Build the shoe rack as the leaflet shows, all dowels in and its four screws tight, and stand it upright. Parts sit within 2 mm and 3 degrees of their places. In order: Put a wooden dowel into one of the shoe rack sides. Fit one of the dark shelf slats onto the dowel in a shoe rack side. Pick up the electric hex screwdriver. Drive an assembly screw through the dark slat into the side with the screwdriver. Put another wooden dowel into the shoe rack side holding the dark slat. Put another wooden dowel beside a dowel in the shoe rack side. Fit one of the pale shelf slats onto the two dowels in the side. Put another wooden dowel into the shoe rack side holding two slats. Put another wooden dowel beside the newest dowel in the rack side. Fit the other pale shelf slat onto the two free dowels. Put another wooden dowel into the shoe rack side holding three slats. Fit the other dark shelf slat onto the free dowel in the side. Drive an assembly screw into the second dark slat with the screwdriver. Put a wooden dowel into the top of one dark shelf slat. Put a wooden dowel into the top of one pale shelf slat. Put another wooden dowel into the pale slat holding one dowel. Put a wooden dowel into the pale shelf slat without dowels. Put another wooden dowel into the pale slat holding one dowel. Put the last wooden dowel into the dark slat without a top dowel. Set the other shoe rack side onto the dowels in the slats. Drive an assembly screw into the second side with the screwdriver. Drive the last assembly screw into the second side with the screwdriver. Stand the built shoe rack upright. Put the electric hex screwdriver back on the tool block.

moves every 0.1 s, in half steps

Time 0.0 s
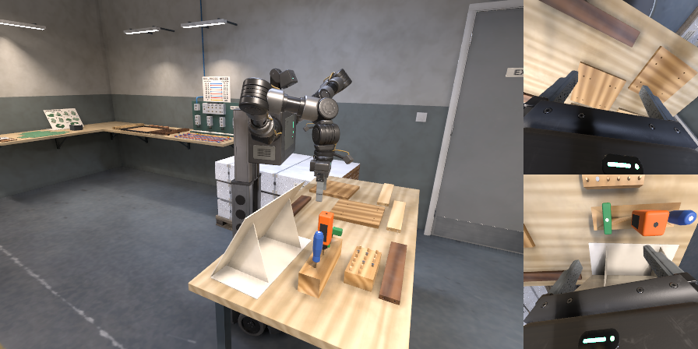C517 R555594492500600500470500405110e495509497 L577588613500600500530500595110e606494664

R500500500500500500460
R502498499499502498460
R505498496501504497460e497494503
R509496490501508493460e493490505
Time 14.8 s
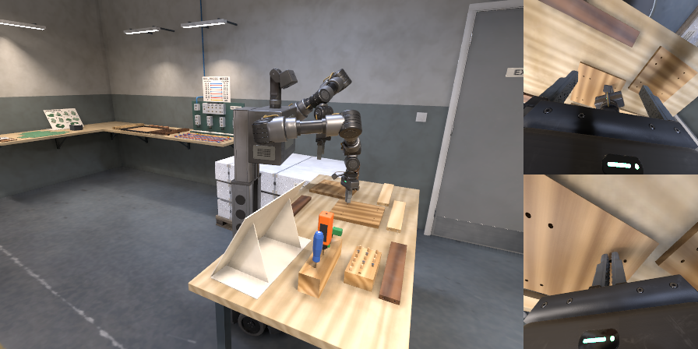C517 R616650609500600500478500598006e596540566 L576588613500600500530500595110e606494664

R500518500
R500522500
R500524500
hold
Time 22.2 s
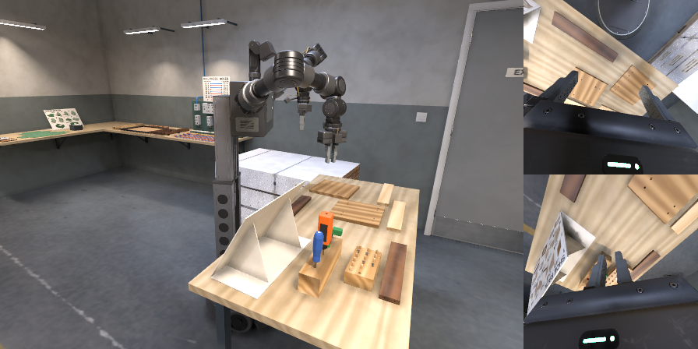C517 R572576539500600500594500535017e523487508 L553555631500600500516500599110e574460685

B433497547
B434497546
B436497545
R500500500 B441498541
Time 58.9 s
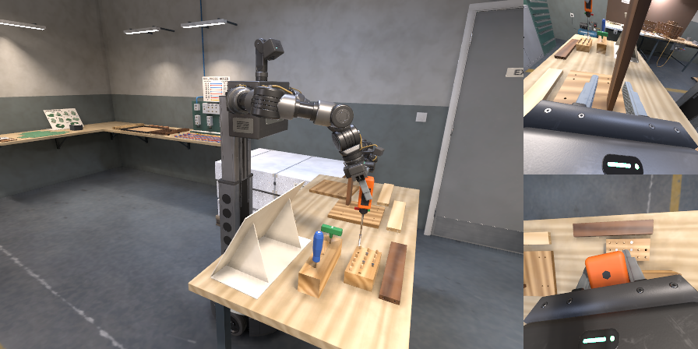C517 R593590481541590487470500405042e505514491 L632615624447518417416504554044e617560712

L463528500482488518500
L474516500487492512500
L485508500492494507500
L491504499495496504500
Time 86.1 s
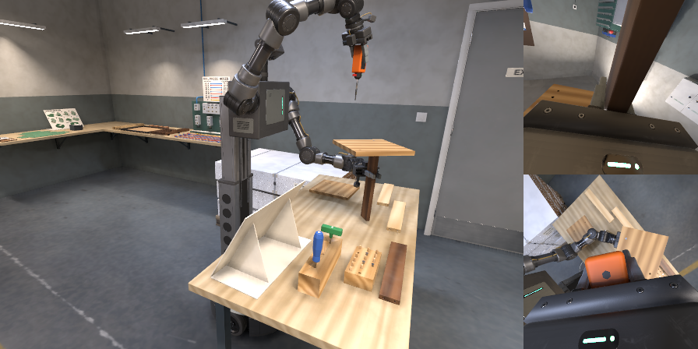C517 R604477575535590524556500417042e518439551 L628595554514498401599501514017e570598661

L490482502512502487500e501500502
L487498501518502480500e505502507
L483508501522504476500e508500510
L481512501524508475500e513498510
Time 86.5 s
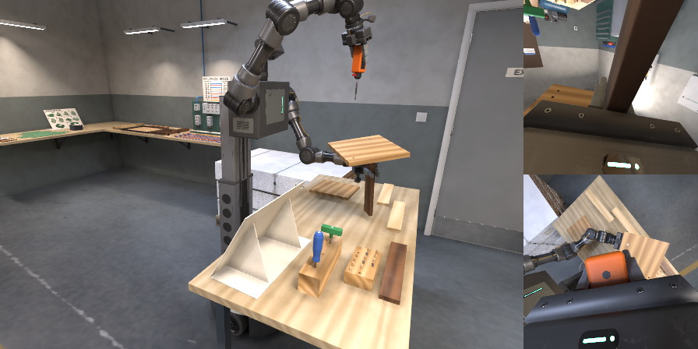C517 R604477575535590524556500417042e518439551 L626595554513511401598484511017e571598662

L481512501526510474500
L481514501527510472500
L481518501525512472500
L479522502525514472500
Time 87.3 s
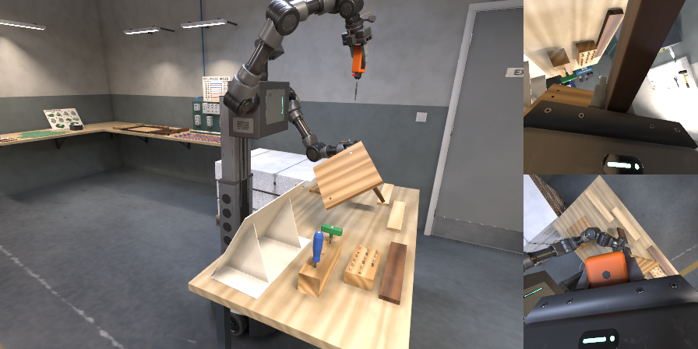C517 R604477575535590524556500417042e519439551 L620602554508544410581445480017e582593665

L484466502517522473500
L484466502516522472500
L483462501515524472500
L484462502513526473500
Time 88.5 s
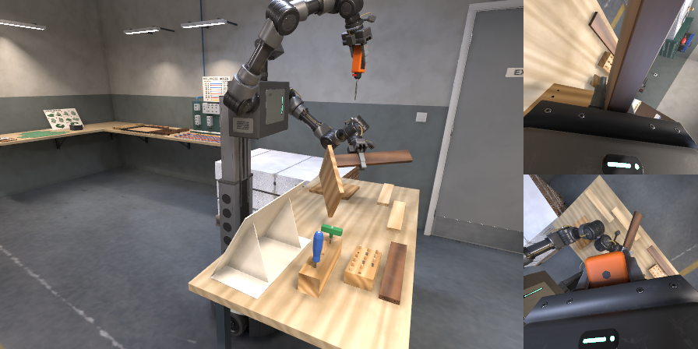C517 R604477575535590524556500417042e519439550 L612588554505564424500424435017e600574659

L485480500499526472500
L485484500497526471500
L485484500496526469500
L485486500493526468500
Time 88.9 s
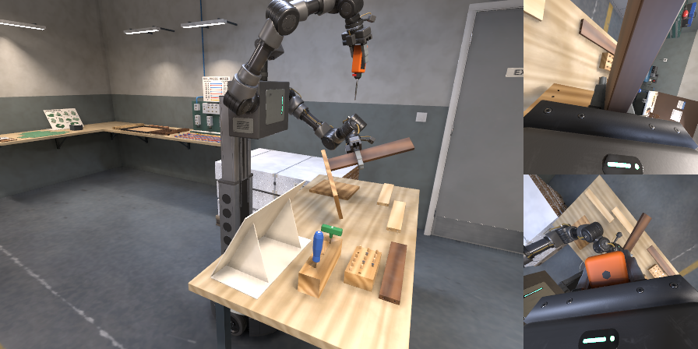C517 R604477575535590524556500417042e519439550 L609585553507562422465428440017e602574661

L487488499491524467500
L487492499490522465500
L485496500488520466500
L484498498486520467500
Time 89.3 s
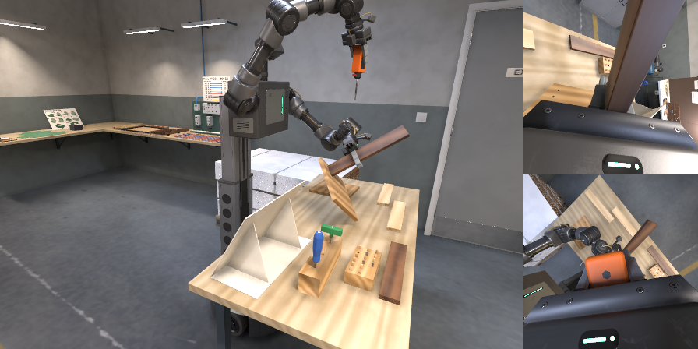C517 R604477575535590524556500417042e519439550 L607583552510554417441436451017e601577667

L482502499486518467500
L482502499484516466500
L482502499481516465500
L482504499481514465500
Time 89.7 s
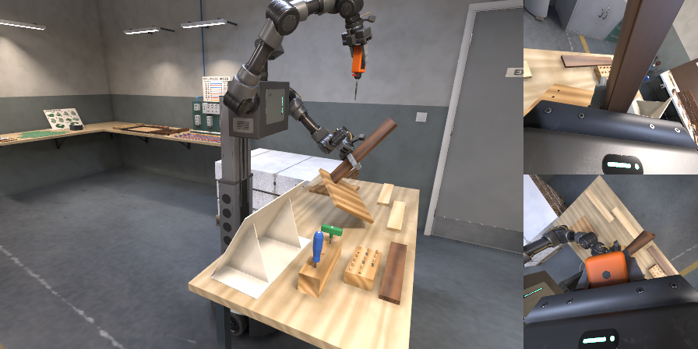C517 R604477575535590524556500417042e518439550 L604584551512538408418452469017e597584674

L482508499481510465500
L482512499479510465500
L482516499477508464500
L482518499477506464500
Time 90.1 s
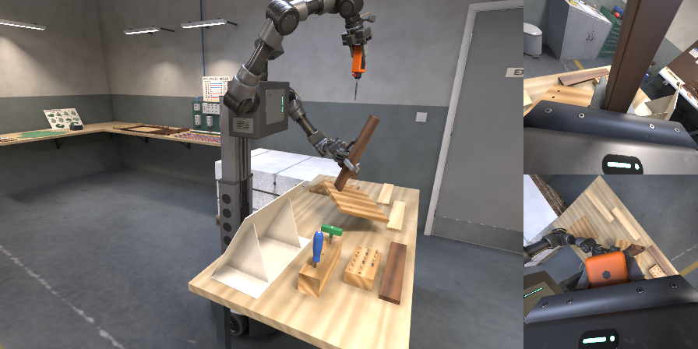C517 R604477575535590524556500417042e518439551 L602587550514519403406472481017e591591680

L480522499476504462500
L480520504477502464500
L474508521482502471500
L466490544487502479500
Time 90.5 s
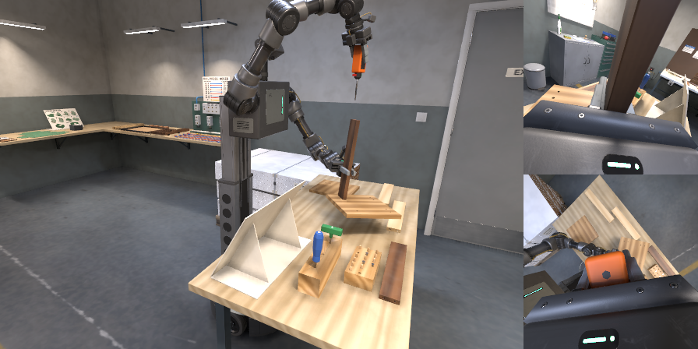C517 R604477575535590524556500417042e518439551 L598592551514499401401494486017e584596683

L462468565493502488500
L460456577
L463452573
L467458561
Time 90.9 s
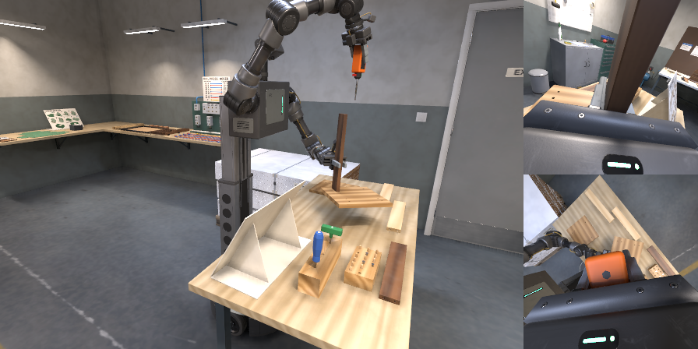C517 R604477575535590524556500417042e519439550 L591586565514498401401498486017e583598697

L476468542
L484478528
L490484517
L491488510497500497500
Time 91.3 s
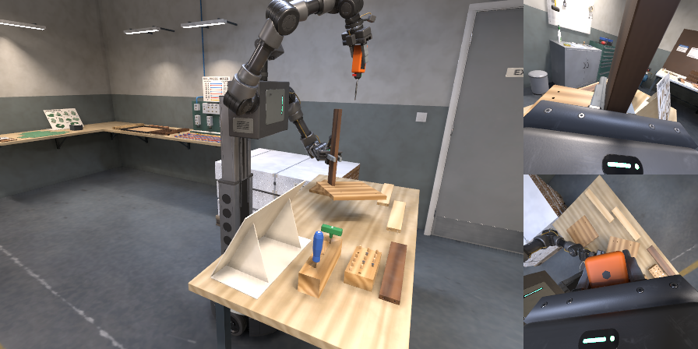C517 R604477575535590524556500417042e519439550 L588581572513497401401497487017e583598703

hold
hold
L498494501498500494500
L498494501497500493500
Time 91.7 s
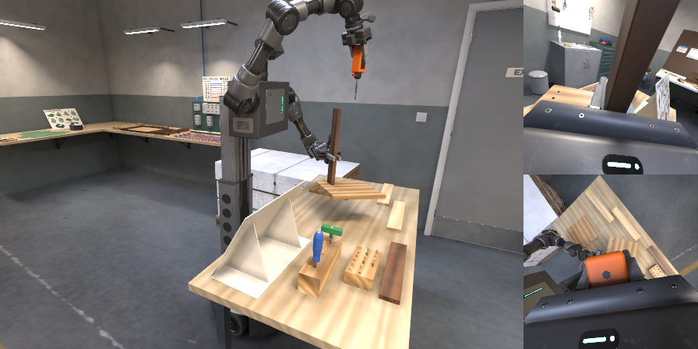C517 R604477575535590524556500417042e519439550 L588581573514497401401498486017e583598703

L498494501496500491500
hold
L497494503500500494500
hold
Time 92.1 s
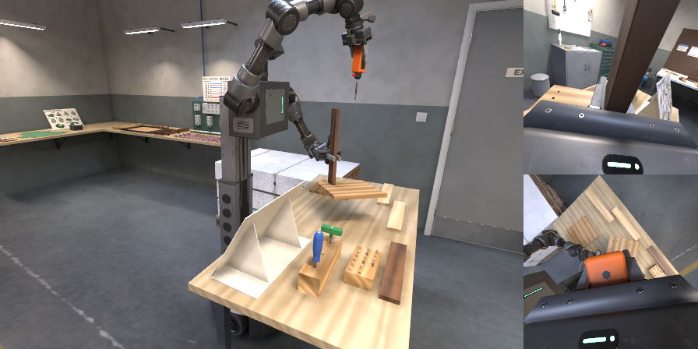C517 R604477575535590524556500417042e519439550 L588581573514496401401501486017e582598704

L498494501
B498500500
B490500500
B479500500
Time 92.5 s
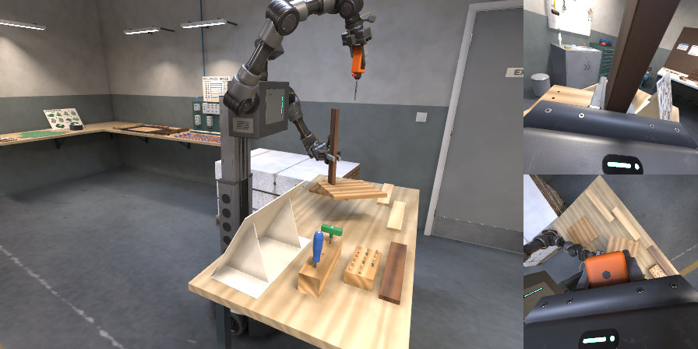C517 R604477575535590524556501417042e517439551 L587581573513496401401501486017e581598704

R487494505499500498500 B468500500
B459500500
R482490509 B450500500
B442500501
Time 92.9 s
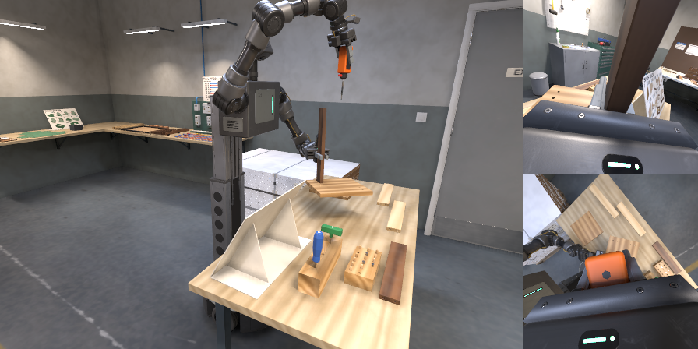C517 R588477583536590524556500417042e502439559 L572581581513496401401501487017e566598712

B437500501
B433500500
B433500500
B433500500
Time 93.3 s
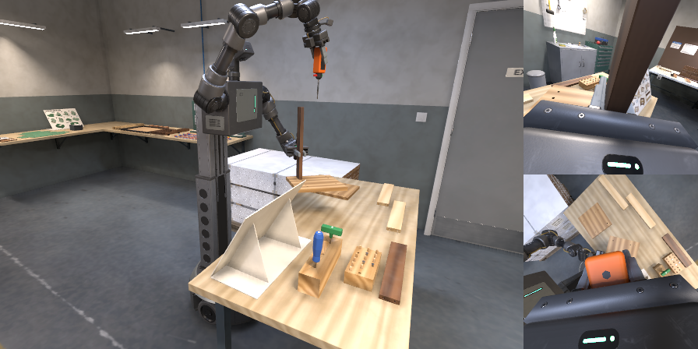C517 R567477595536590524556500417042e478439572 L550581593514496401401501486017e542598725

B434500500
B439500500
B444500501
L500496500498502494500 B453500501
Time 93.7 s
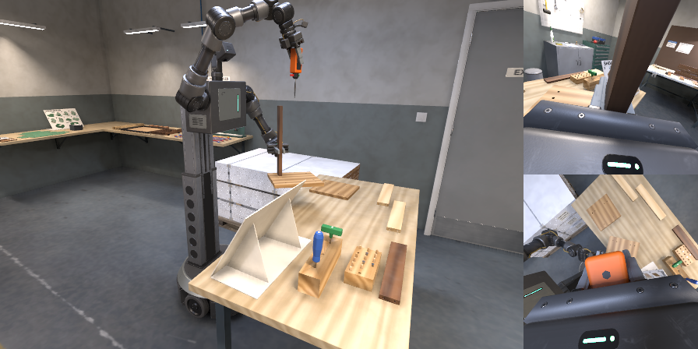C517 R539477609536590524556500417042e454439584 L523581607514496401401501486017e518598737

B461500500
B471500500
B482500500
B493500499
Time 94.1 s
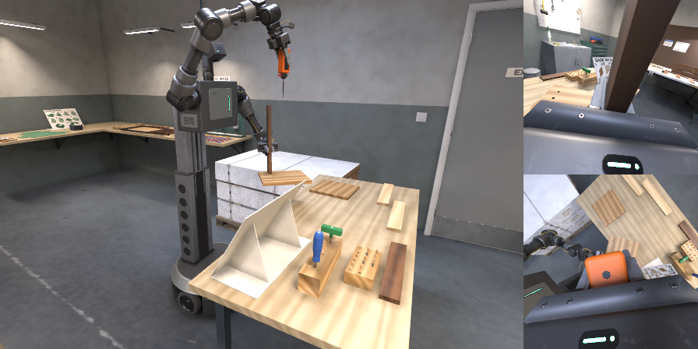C517 R528477616536590524556500417042e443439590 L511581613513496401401502487017e507598744

B499500490
B501500475
R498498496 B501500458
R490494496 L492492497 B500500444
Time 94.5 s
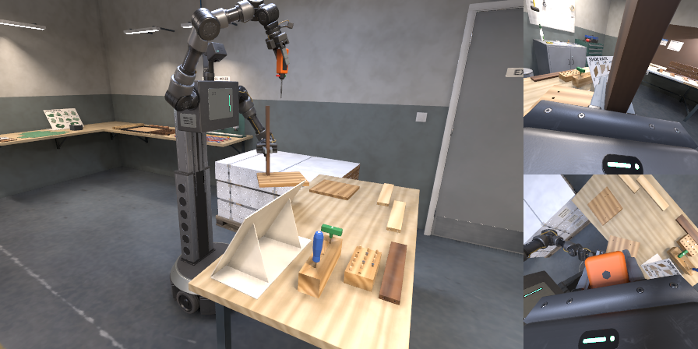C517 R526477610536590522552500415042e436439588 L509581609508496400400502492017e511598738

R485494495 B500500434
B500500430
L496496500 B500500431
B500500436
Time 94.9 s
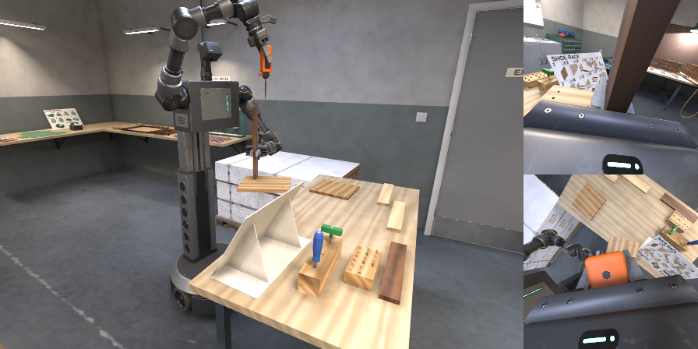C517 R505477586541590514532500405042e416439585 L488581589486496401401502514017e519598716

B500500443
L502494506 B500500456
B500500471
R499496507 B500500488
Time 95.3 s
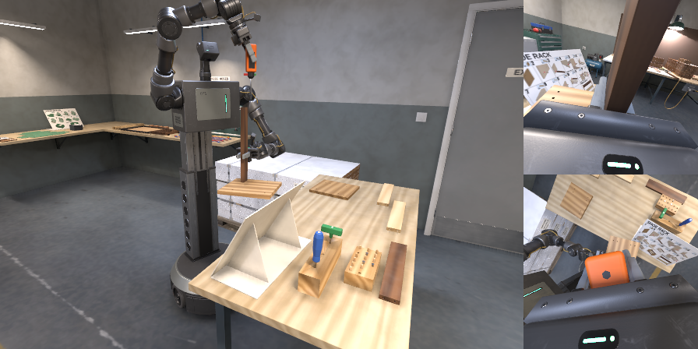C517 R490477575542590508519500402042e402439586 L475581579473496404404502527017e522598702

R503496507 L504494505
hold
hold
hold
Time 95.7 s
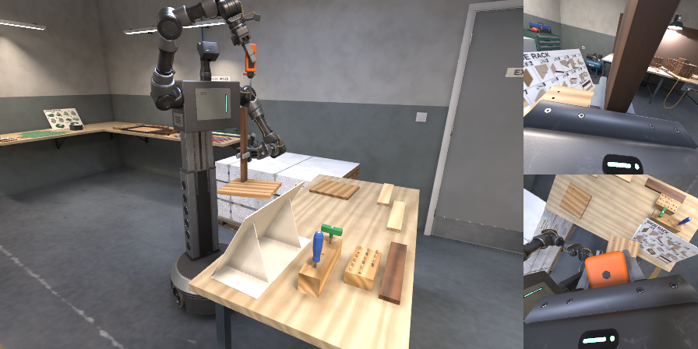C517 R491477575542590508518500402042e402439586 L475581579473496404404502527017e522597701

hold
L496496502 B500500499
B500500493
B500500482
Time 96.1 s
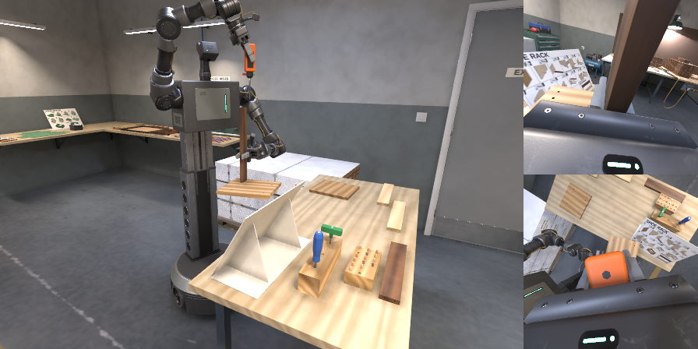C517 R490477574542590508518500402042e401439586 L474581579472496404404502528017e523597701

B500500469
L493494499 B500500456
R488496498 B500500446
B500500437
